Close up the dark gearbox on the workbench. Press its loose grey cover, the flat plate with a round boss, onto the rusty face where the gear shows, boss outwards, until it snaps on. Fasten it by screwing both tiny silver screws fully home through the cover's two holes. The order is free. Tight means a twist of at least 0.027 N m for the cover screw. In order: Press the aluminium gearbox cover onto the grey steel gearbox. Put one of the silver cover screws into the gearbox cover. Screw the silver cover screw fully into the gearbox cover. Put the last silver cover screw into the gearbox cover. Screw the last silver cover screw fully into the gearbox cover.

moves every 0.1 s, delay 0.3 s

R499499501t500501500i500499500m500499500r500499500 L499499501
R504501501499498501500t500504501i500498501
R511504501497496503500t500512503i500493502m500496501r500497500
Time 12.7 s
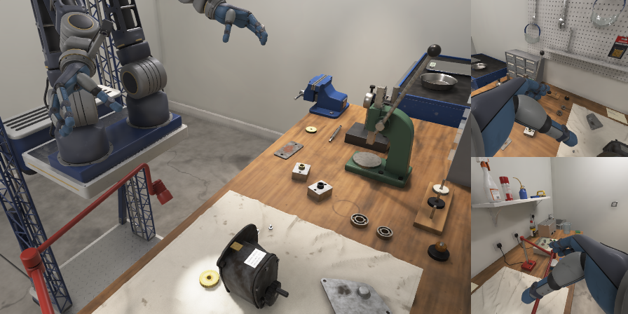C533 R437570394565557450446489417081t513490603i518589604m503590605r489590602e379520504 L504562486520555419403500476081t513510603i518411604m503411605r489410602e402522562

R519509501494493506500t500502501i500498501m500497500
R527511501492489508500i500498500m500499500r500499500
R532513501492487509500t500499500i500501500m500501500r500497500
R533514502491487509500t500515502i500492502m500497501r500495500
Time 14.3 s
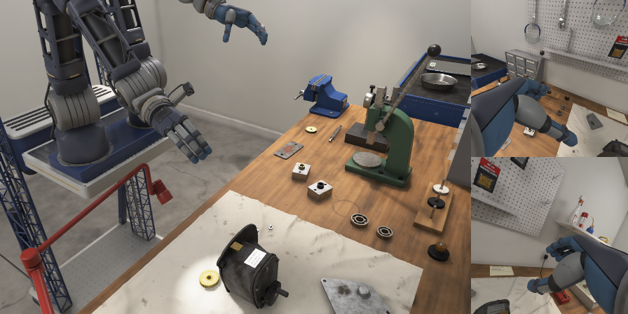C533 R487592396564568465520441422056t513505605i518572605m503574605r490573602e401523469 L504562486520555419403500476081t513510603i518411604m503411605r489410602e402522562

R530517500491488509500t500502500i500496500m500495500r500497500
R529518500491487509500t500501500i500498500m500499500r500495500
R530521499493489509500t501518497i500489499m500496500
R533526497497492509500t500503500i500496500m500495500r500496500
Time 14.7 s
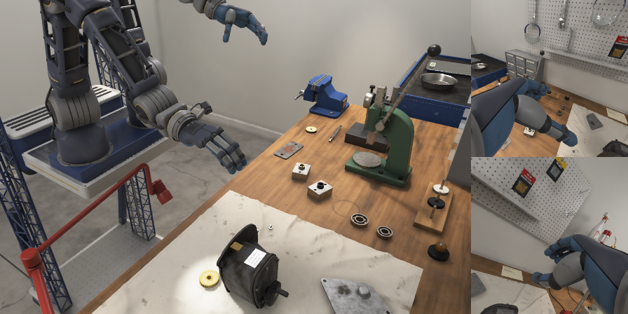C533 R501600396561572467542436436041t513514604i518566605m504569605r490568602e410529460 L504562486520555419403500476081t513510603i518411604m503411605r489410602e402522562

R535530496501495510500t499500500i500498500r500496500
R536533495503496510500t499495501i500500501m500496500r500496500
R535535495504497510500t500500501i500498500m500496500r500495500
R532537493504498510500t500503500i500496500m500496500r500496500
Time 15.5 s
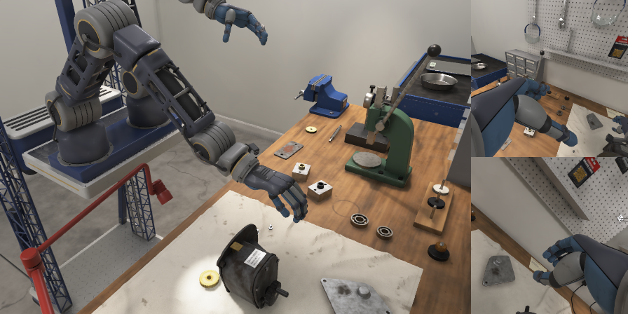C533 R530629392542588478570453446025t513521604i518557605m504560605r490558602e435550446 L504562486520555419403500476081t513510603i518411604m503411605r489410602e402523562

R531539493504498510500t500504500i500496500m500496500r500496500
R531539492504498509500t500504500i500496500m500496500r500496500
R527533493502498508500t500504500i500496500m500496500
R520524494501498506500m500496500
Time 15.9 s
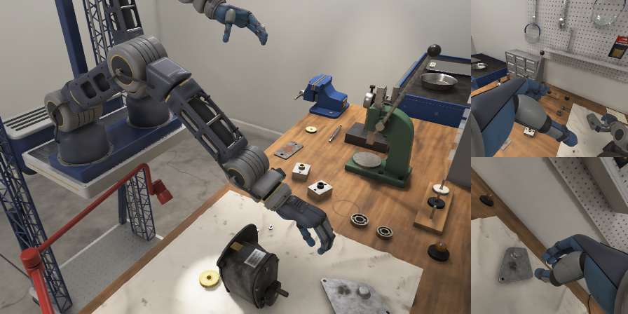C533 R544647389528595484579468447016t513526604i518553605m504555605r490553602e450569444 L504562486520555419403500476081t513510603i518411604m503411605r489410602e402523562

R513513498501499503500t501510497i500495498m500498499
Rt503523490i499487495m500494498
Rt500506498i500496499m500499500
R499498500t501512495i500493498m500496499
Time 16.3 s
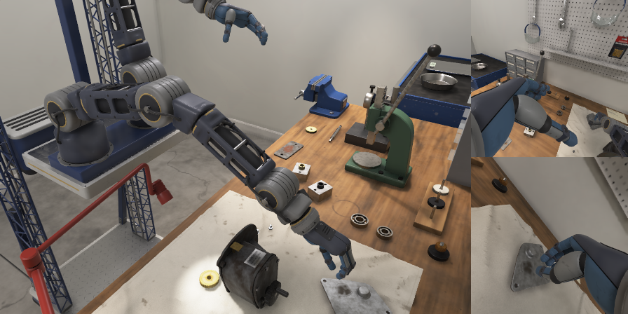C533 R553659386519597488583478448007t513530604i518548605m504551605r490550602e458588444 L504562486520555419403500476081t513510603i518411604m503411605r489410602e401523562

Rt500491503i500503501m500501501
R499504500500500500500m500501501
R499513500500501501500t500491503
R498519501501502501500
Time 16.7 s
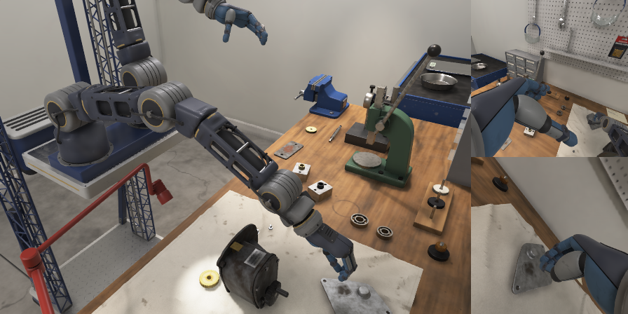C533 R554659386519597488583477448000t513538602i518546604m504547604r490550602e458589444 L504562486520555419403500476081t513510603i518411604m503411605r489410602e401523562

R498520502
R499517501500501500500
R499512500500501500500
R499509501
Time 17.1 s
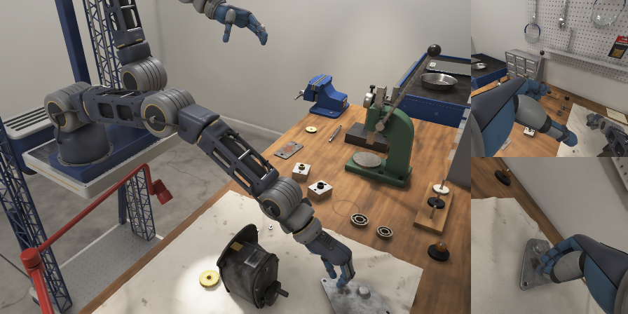C533 R553666386518598489582479447007t513530604i517549605m504549605r490550602e459594444 L504562486520555419403500476081t513510603i518411604m503411605r489410602e402523562

R499506500
R498504503500500501500
R496504507
R495503513501500502500
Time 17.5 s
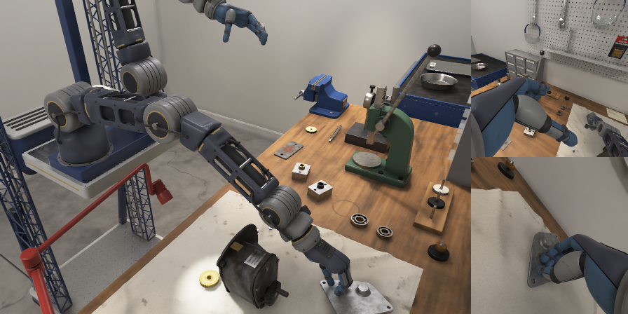C533 R553670386518598488581479446007t513529605i517549605m504549605r490550602e460597444 L504562486520555419403500476081t513510603i518411604m503411605r489410602e401522562

R493502517502500503500
R492502520503500504500t501495501
R492502521503500504500
R491502521503500504500t501494501
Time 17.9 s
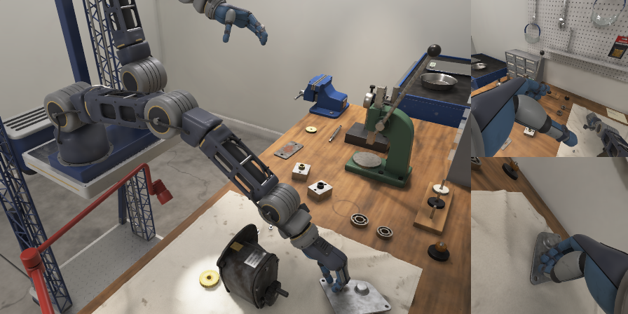C533 R552671391515598490582481446004t512533604i517549605m504549605r490550602e461593447 L504562486520555419403500476081t513510603i518411604m503411605r489410602e402523562

R490502521502500504500t501495502
R489501520502499503500t501496501i501500500
R488500520502499502500t500501500
R487499518501498501500
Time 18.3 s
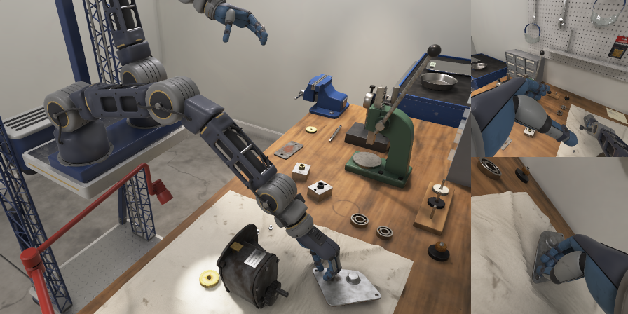C533 R548671399510599493583488445009t513528605i517549605m504549605r490550602e462586452 L504562486520555419403500476081t513510603i518411604m503411605r489410602e402523562

R487499517501498501500
R486499515501498502500m499500501
R486498516t500501500
R488498514501498501500m500499500
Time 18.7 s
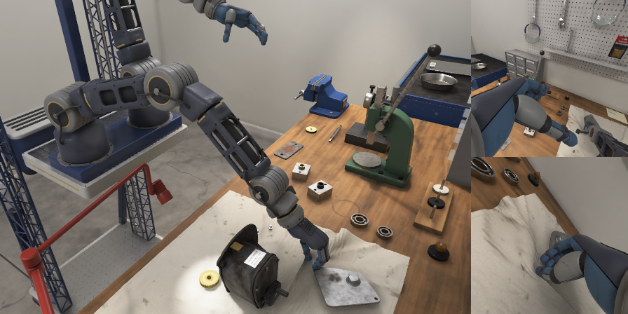C533 R543672407508600495584491447008t513529605i518549605m504549605r490550602e460579454 L504562486520555419403500476081t513510603i518411604m503411605r489410602e402523562

R491498511m500500499
R494495506
R497489503t500499500i499501500m500501500r500501500
R501483499t500495500i499505500m500505500r500505500
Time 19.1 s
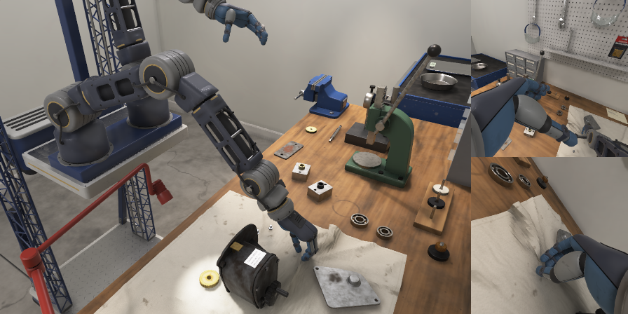C533 R538671413506600496586493449007t513529605i518549605m503549605r490550602e458573455 L504562486520555419403500476081t513510603i518411604m503411605r489410602e402523562

R506481496t500497500i500503500m500502500r500502500
R510485494500499501500t500493500i500508500m500507500r500507500
R514490493501497502500t500497500i500504500m500503500r500503500
R515494493501496503500t500492500i500508500m500508500r500508500
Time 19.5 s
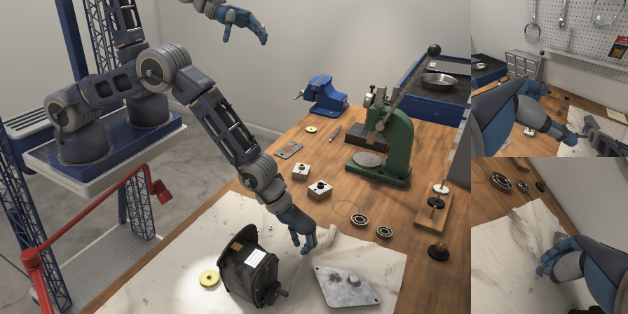C533 R539665412506600497586493449013t513527605i517552605m503552605r490553602e457570456 L504562486520555419403500476081t513510603i518411604m503411605r489410602e402523562

R516496492501496503500t500497500i500503500m500503500r500503500
R517497493502496502500t500492500i500507500m500508500r500508500
R517497493502496502500t500494500i500505500
R512497495501497502500
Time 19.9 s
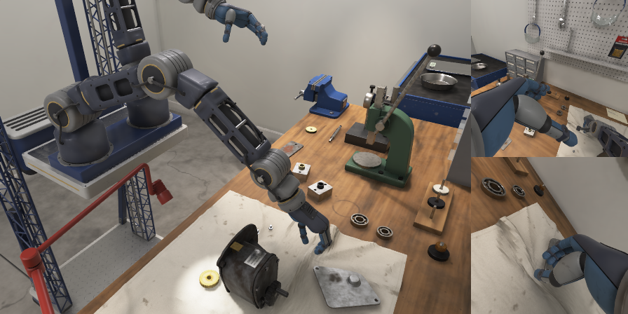C533 R546663409502600498588497453026t513520605i518559605m503558605r490559602e459576453 L504562486520555419403500476081t513510603i518411604m503411605r489410602e402523562

R505498498
hold
hold
hold
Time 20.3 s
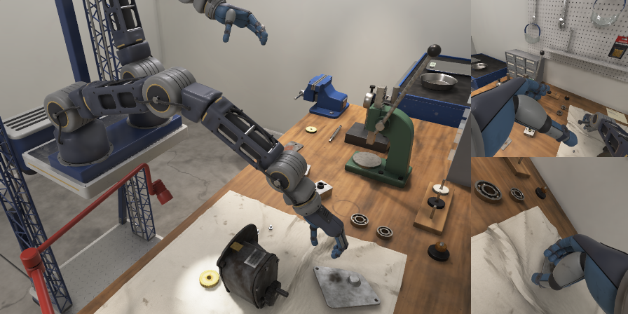C533 R551662407500600500590501457036t513515605i518564605m503564605r490565602e460583451 L504562486520555419403500476081t513510603i518411604m503411605r489410602e401523562

hold
hold
R498498501
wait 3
Rt500499500i500502501m500499500
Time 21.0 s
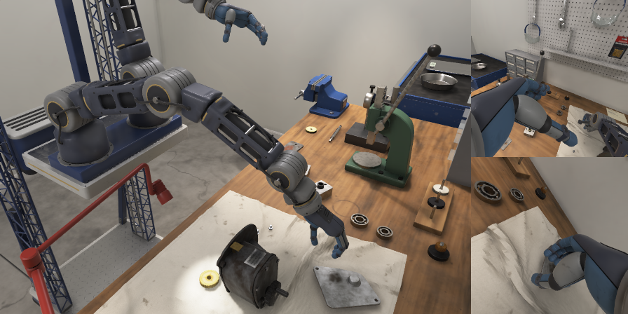C533 R551662407500600500590500457036t513515605i518564605m503564605r490565602e460583451 L504562486520555419403500476081t513510603i518411604m503411605r489410602e401523562

Rt500493501i499509502m501491495r500494498
Rt500484501i497517501m501477480r501478487
Rt500478499i496521498m502476467r501470470
Rt500481498i496517497m502483465r501477462
Rm502493479r501489466
Rm500498489r501498481
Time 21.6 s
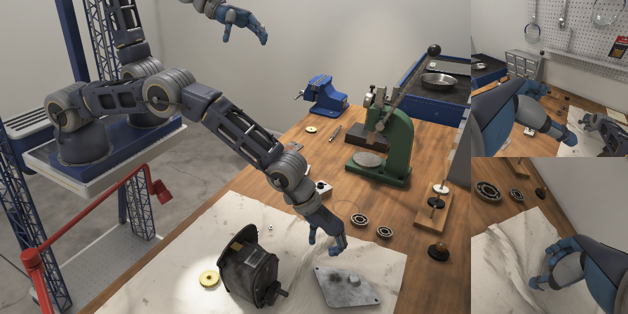C533 R551662407500600500590500457048t512501606i515580607m504543587r490544590e460583451 L504562486520555419403500476081t513510603i518411604m503411605r489410602e402523562

Rm500499495
Rr500500497
R500499500499499500500t500501500i500499500
R501499498496497500500r500500499
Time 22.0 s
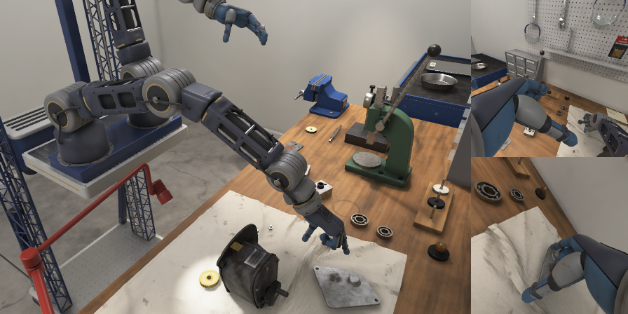C533 R551662407500600500590500457060t513490603i513588604m505537564r492534557e460583451 L504562486520555419403500476081t513510603i518411604m503411605r489410602e402523562

R503499496492495500500t500506502i500497501
R505500494489492500500t500503501
R506500493488491501500t500507502i500498501
R506500492487491501500t500523502i500480503m500500498r500500498
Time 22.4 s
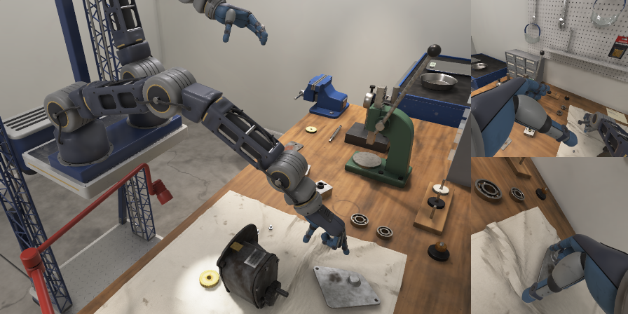C533 R552662406500600494592498461056t513492604i513584605m505536563r491534556e461584451 L504562486520555419403500476081t513510603i518411604m503411605r489410602e401523562

R507499492487490500500t500504500i500497500m500501500r500500499
R506500492487490500500t500500499i500501499r500500501
R506501492487491501500t500493498i500508497m500500501r500500501
R507500493487491501500t500499499i500506498
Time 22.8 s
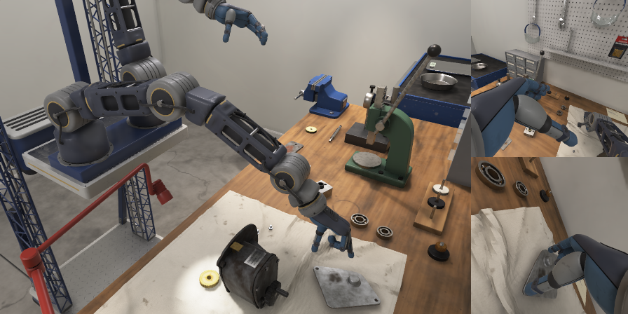C533 R555662402501597475597493476035t513507606i513573608m505536561r492534554e462587452 L504562486520555419403500476081t513510603i518411604m503411605r489410602e402523562

R506500493487491500500t500502499i500497498
R506501492487490500500t500504500
R506501492487490501500t500504500i500508498
R506501491487491501500t500505500
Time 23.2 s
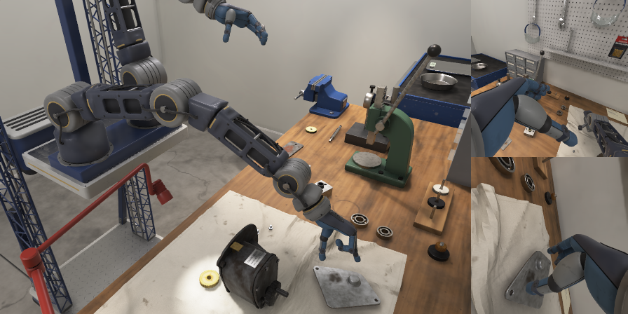C533 R558663398505590457599490491043t513502605i513577607m505537563r492534556e463591452 L504562486520555419403500476081t513510603i518411604m503411605r489410602e401523562

R506500492486491501500
R506500492486490500500t500504500
R505501493488491500500t500504500
R503500494491494500500
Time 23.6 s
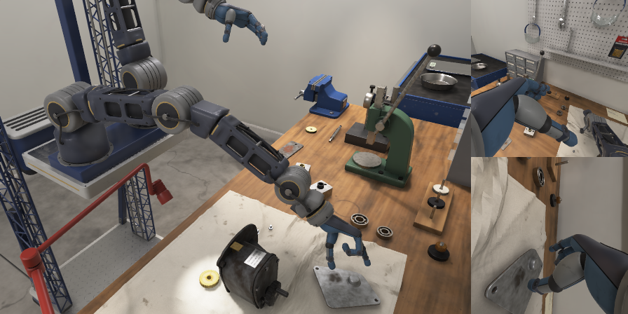C533 R562663393511580441599492508042t513507604i513585605m505537562r492534555e464596452 L504562486520555419403500476081t513510603i518411604m503411605r489410602e401523562

R502500497494496500500t500503500
hold
hold
Rt500502500
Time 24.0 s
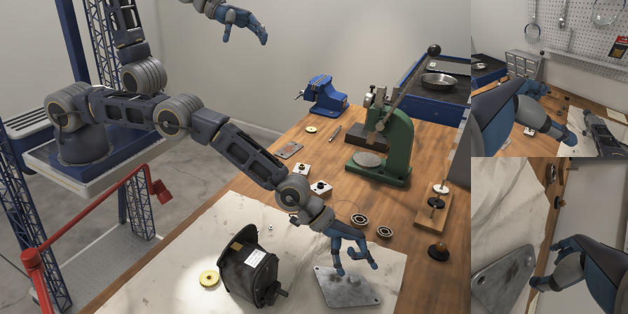C533 R564664390517571431598494519038t513510604i513585605m505537562r492534555e464599451 L504562486520555419403500476081t513510603i518411604m503411605r489410602e401523562

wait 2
Rt500505499i500491502m500500499
Rt501517497i500478503m500500497r500500498
Rt503532490i502460499
Rt500496501i500497499m500500501r500500501
Ri500506497r500500501
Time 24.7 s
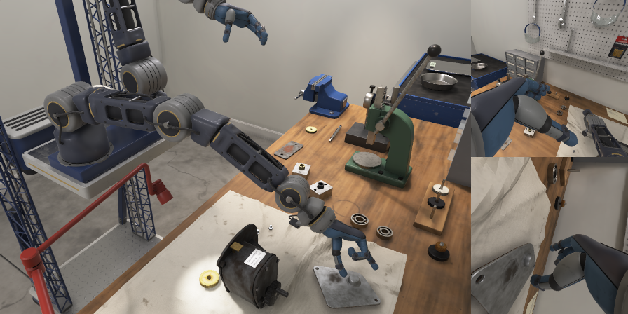C533 R564664390518570431598494519032t513514604i513581606m505537562r492534555e464599451 L504562486520555419403500476081t513510603i518411604m503411605r489410602e401523562

Rt498486504i499503498m500500502
Rt499490501i499500499
hold
R499501500
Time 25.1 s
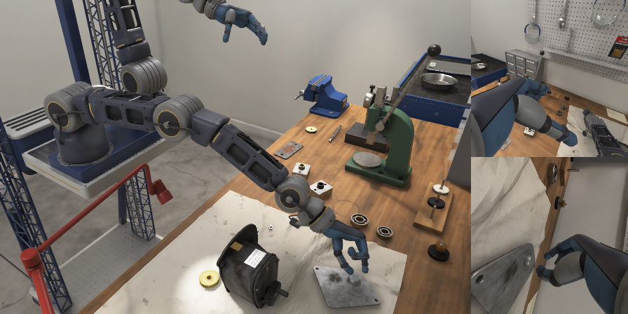C533 R564664390518570431598494519021t513519604i513568606m505536562r492534555e464599451 L504562486520555419403500476081t513510603i518411604m503411605r489410602e401523562

R498506500
R498510501500500501500
R498510501
R498509501
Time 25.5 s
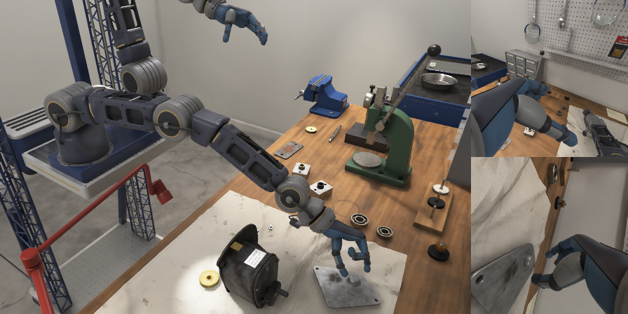C533 R564664390518570431598494519025t512514604i512565606m505537562r492534555e464600451 L504562486520555419403500476081t513510603i518411604m503411605r489410602e401523562

R498507500
R499504501
R499501501
hold
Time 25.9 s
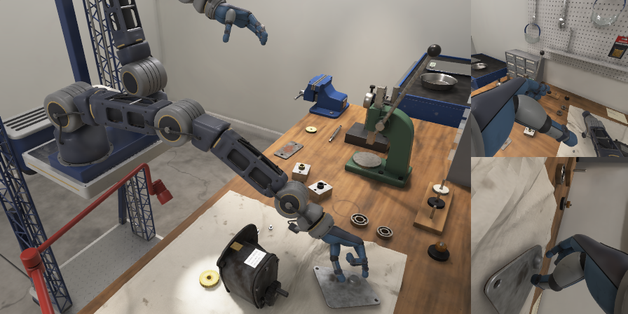C533 R563669390517571431598495519025t512513604i512565606m505537562r492534555e464604451 L504562486520555419403500476081t513510603i518411604m503411605r489410602e401523562

hold
Rt500511500i500488500
Rt500512500i500486500
Rt500512500i500490500
Rt501502499i501494498
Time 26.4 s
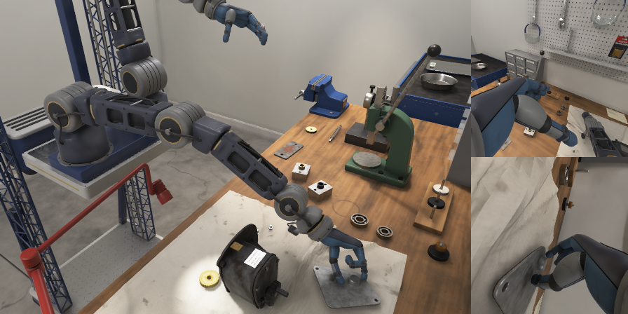C533 R563670390517571431598495519023t512514605i512564606m505537562r492534555e464604451 L504562486520555419403500476081t513510603i518411604m503411605r489410602e401523562

Rt501510497i502487495m500500498r500500499
Rt502519493i504478491m500500497r500500497
Rt502524491i504477490
Rt503525491i505476490m500500497
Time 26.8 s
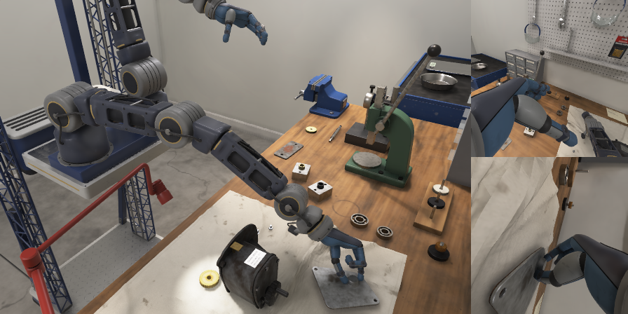C533 R563670390517571431598495519012t513521604i513554605m505537562r492534555e464604451 L504562486520555419403500476081t513510603i518411604m503411605r489410602e401523562

Ri503476490m500500497r500500498
Rr500500498
Rm500500497r500500498
hold
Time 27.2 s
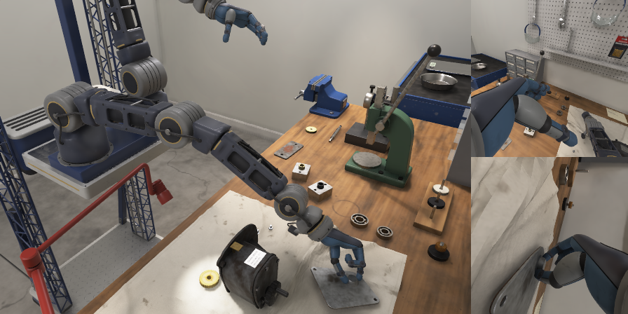C533 R563670390517571431598495519010t512522604i513554605m505537558r492534552e464604451 L504562486520555419403500476081t513510603i518411604m503411605r489410602e401523562

Rm500500498r500500498
Rm500500498
hold
R499497500t504524491m500501498r500501498
R499494500
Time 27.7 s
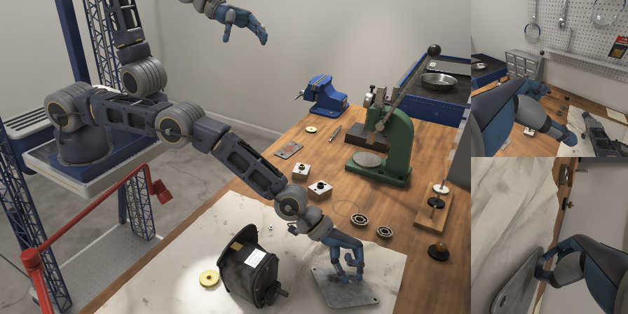C533 R563670390517571431598495519010t513523604i516554605m505537555r492534549e464604451 L504562486520555419403500476081t513510603i518411604m503411605r489410602e401523562

R499491501501500500500
R499489501
R499487501r500501499
R498485503
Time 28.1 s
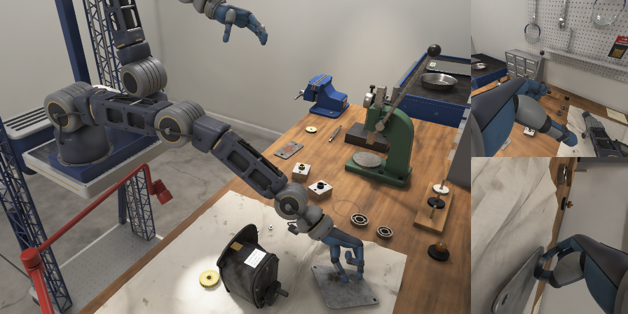C533 R563668390517571432598495519011t514523604i516554605m505538553r492535547e464603451 L504562486520555419403500476081t513510603i518411604m503411605r489410602e401523562

R498484504
R497483503
R497486503
hold
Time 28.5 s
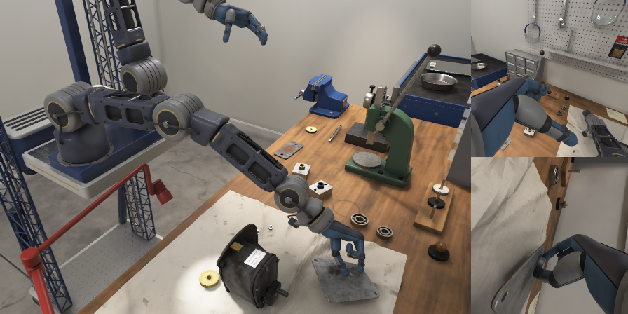C533 R563663391517571432598495519011t515523604i516554605m505538553r492536547e464597451 L504562486520555419403500476081t513510603i518411604m503411605r489410602e401523562

R499498501
hold
hold
R494498509499498500500
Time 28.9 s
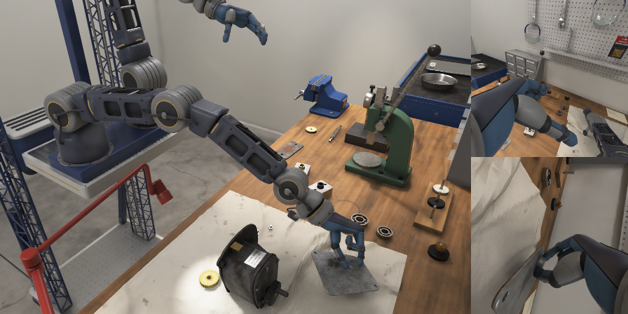C533 R563660392517571432598495519011t515523604i516554605m505538553r492536547e463594452 L504562486520555419403500476081t513510603i518411604m503411605r489410602e401523562

R488497518499497500500t503524491
R482496527500496499500
R477497533500495499500
R475497536499495500500
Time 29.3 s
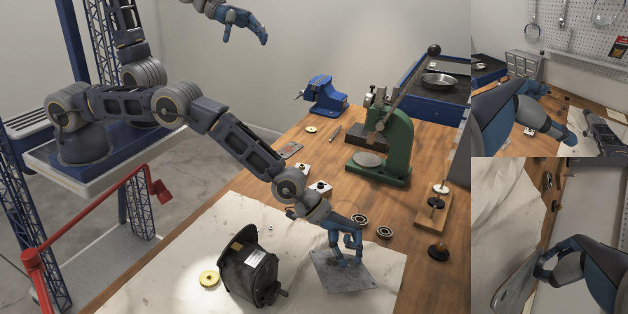C533 R560659395519571432598495522011t515523604i516554605m505538553r492536547e463588454 L504562486520555419403500476081t513510603i518411604m503411605r489410602e401523562

R475497537499495500500
R475497537499495500500e494473520
R475497537500495500500
R474498537500495500500
